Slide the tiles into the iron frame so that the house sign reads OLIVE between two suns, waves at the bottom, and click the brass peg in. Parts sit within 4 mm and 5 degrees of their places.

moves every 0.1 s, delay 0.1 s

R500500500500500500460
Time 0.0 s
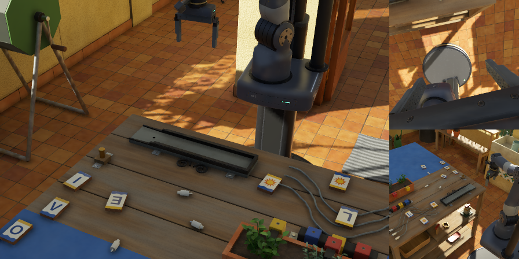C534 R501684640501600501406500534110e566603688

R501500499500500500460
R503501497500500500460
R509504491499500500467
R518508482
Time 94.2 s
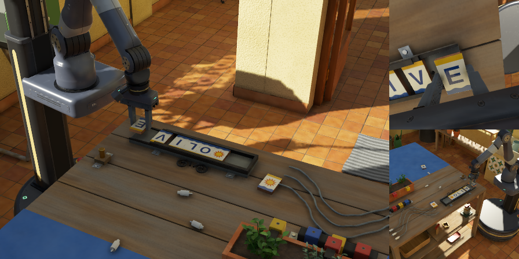C534 R457735596500600500410500543045e419614639

hold
hold
R500500500
hold
hold
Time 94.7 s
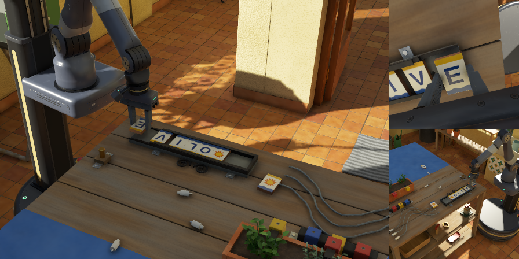C534 R457735595500600500410500543045e419614639

R499500501
R499502501
R500506500
R500510500500501500500
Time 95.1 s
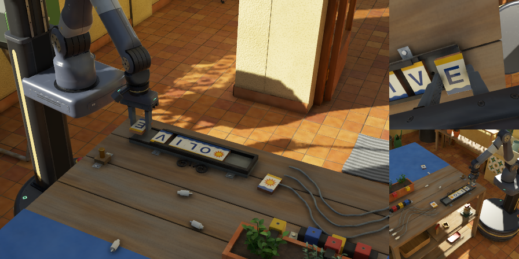C534 R457736595500600500410500543045e420614639

R500511500
R499510501
R499507500
R500503500500500500510
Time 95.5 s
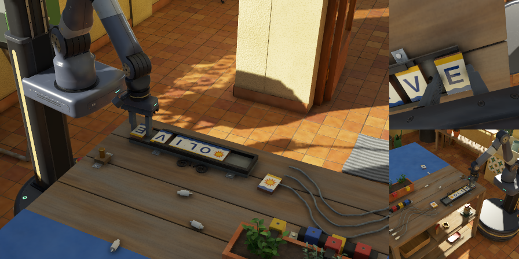C534 R457740595500600500410500544045e422616636

R500501500500500500507
hold
hold
hold
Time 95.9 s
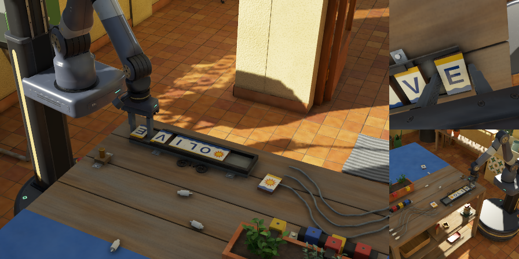C534 R457741595500600500410500544052e422617636

R501499499
R504499498
R511499494
R518498491
R523499488
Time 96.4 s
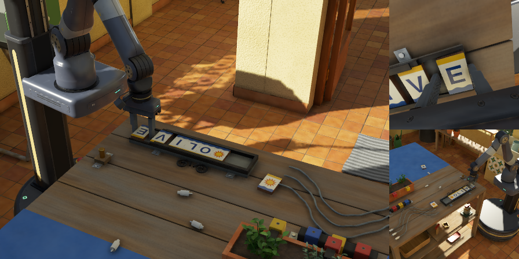C534 R460741594500600500410500544052e424617635

R525499488
R524499488
R521500489
R514500493
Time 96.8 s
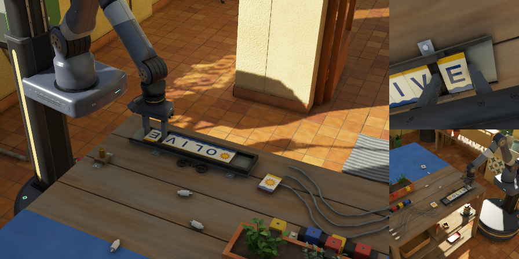C534 R471740588499600500410499544051e430623631

R508499496
hold
hold
hold
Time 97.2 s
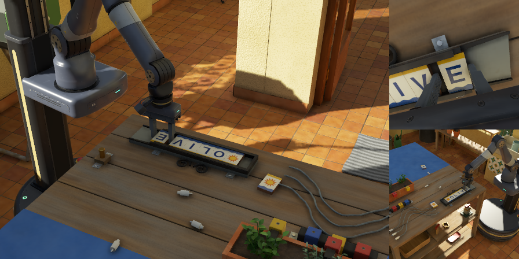C534 R474740587500600500410499544052e431624631

hold
hold
R498498500
R498495501
R498486501
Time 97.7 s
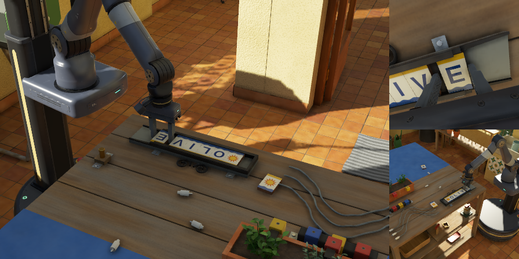C534 R474740587500600500410500544052e431623631

R499476502500498500500
R501466505500494500500
R504461510500488500500
R509464516500477500500
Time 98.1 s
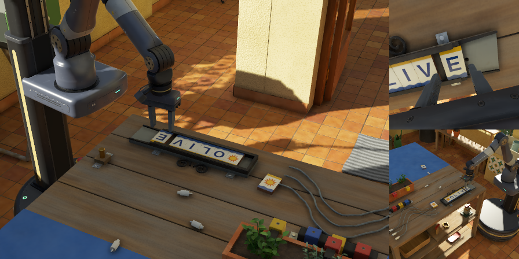C534 R475726589500600500406500535052e426618637

R514471523500467500500
R516482527500462500500
R517492528500460500500
R517498528500459500500
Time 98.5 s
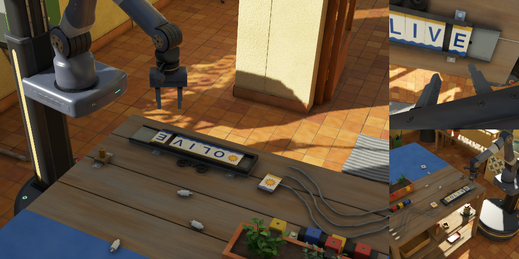C534 R482718600500600500402500480052e425614645

R517499528500459500500
R518499529500458500500
R518500529500458500500
R517500529500459500500
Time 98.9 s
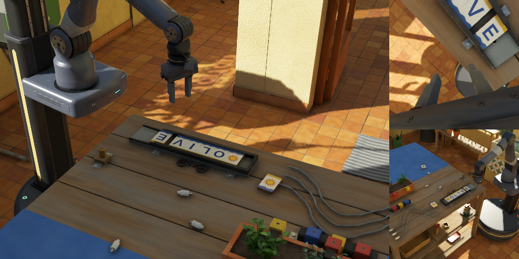C534 R488717611500600500427500431052e427614649

R517500528500459500500
R517499528500458500500
R518499529500458500500
R518500529500458500500
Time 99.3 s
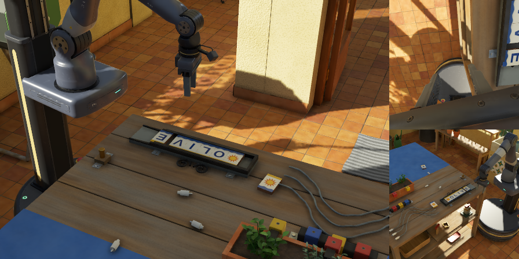C534 R497717626499600500490499401052e431614655

R517500528500458500500
R517499528500459499500
R517499528500459499500
R517499528500458500500
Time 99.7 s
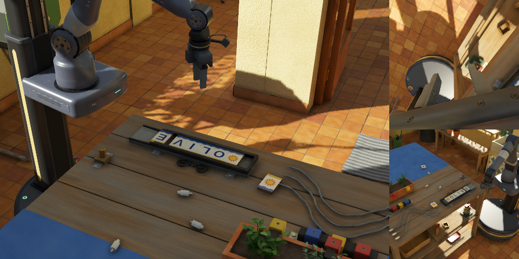C534 R504718638500600499550499414052e435615659

R518499529500458500500
R517500529500459500500
R517500528500458500500
R517499528500458500500
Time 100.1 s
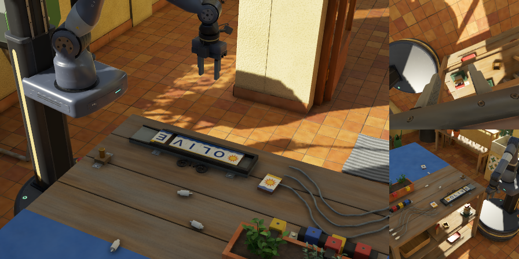C534 R511718649500600499588500453052e438617663

R517499528500458500500
R517499528500459500500
R517500528500458499500
R517499528500459499500
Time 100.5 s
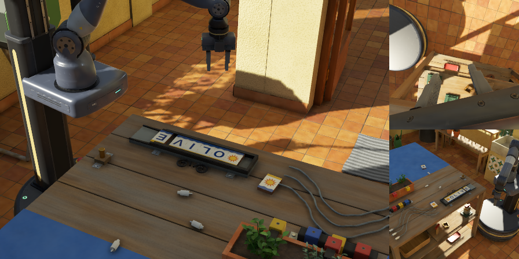C534 R520718664500600499597500523052e445620669

R516499527500460500500
R515499525500463500500
R512499520500470500500
R507499512501481500500
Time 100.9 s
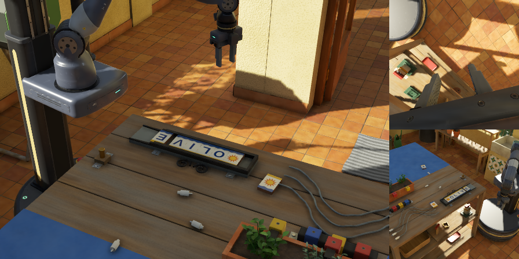C534 R526718674500600499575501566052e449623672

R503499506501491499500
R500499501500497499500
hold
hold
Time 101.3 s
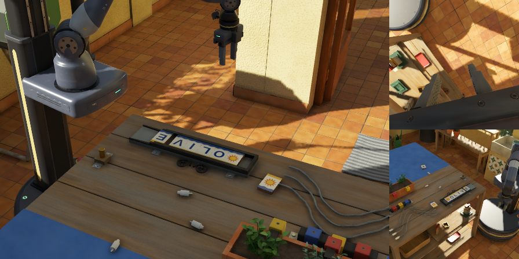C534 R528718676500600500565500576052e450625674

hold
hold
R498499499
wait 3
B498503495
B491511481
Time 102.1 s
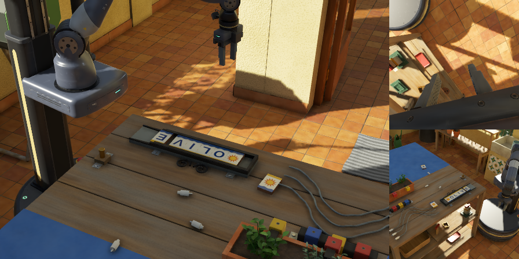C534 R527718676500600500565500576052e450624674

B483522463
B477530450
B475533445
B477530448
